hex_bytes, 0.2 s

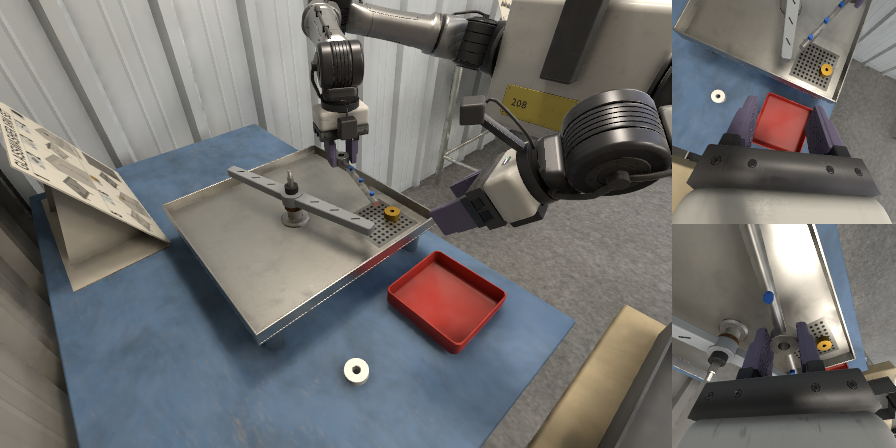R 0 333 607, 0 100 0, 95 0 32, 31. L 151 275 357, -57 71 41, 58 0 81, 60. Camera 506, -2 64 76, 100 3 0

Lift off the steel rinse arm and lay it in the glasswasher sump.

804816A157F97F568CD208008008008008008005C9
